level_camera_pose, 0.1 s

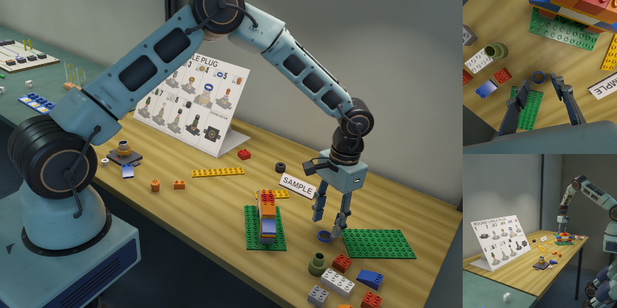R 268 610 714, -1 100 1, -52 -1 86, 54. Base. Camera 661, 3 52 86, 100 -6 0
R567653428499600501448499586054 B500500500

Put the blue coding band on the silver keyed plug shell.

R567656428
